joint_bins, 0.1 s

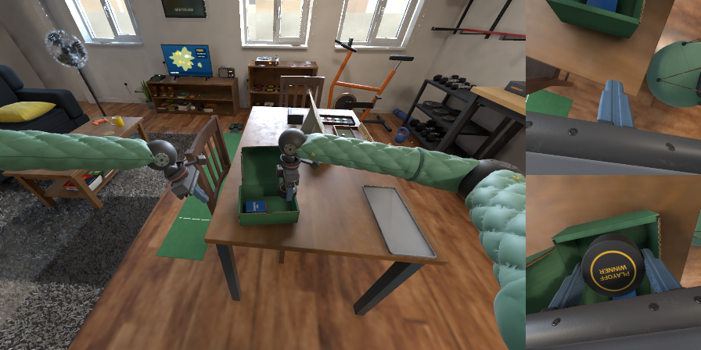R joints 75 40 -83 116 -101 93 -20, 669 -93 118, -1 0 -100, -100 -7 1, 71. L joints 109 60 -124 126 100 -48 -30, 610 206 135, 2 -43 -90, -100 -6 0, 0. Torso joints 624. Base. Head 0 40. Camera 147 2 642, 76 0 -65, 0 -100 0

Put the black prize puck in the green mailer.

124 127 125 126 123 124 127 152 128 128 128 128 128 128 128 1 128 128 128 128 128 128
